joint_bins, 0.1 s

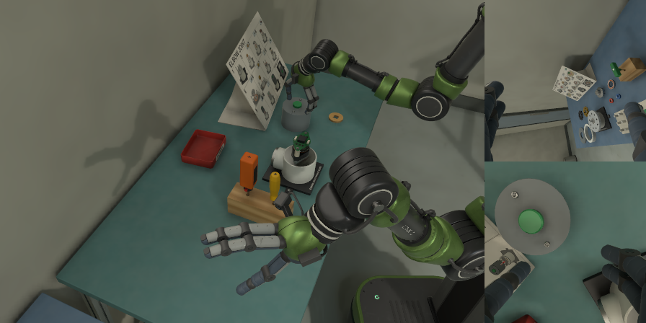R joints 31 8 95 -13 -63 -161, 502 -497 964, 1 -2 -100, -67 74 -2, 78, tips 0 -47 145, 12 47 146, -12 48 147. L joints 15 30 111 0 -109 0, 717 390 1312, 92 25 -32, -31 -8 -95, 126, tips 0 75 145, 12 -74 147, -12 -74 147. Torso joints 777. Base. Camera 698 749 1888, 0 -72 -70, -100 0 0

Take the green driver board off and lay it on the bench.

120 123 139 130 124 125 114 128 131 128 128 125 128 128 125 128 128 128 128 128 128 128 255 128 128 128 128 128 128 128 128 128 128 128 128 128
